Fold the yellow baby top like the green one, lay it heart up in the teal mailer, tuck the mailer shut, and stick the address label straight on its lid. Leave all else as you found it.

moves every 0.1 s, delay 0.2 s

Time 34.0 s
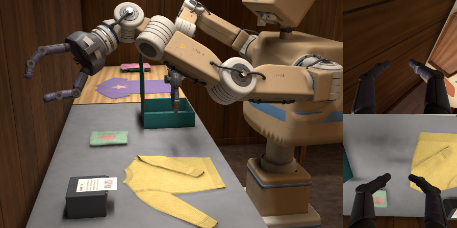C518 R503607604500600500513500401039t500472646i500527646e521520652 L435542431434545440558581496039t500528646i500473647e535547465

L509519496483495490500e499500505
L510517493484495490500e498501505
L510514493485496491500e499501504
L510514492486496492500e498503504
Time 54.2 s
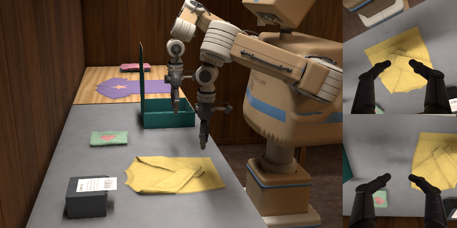C518 R503607604500600500513500401039t500472646i500527646e522520652 L528620549499600500477500403040t500529646i500472647e533529500

hold
hold
B500499500
B500490500
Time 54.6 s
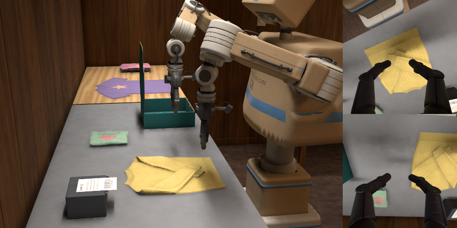C518 R503607604500600500513500401039t500472646i500527646e522520652 L528620549500600500478500402040t500529646i500472647e533528500

B499475500
R501499503500500500500 B499461499
B499456499
B499457499
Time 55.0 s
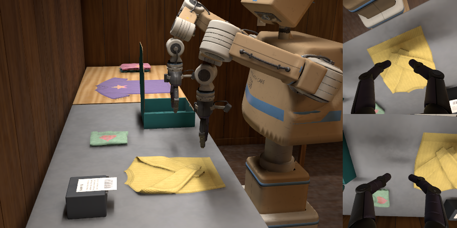C518 R503607607500600500513500401039t500472646i500527646e521520657 L528620552500600501478501403040t500529646i500472647e532528505

B499467500
B499484500
hold
hold
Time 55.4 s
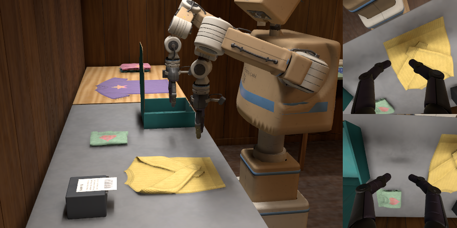C518 R501608628500600499512499401039t500472646i500527646e519520674 L526620573500600499477500403040t500529646i500472647e530528522

hold
hold
hold
hold
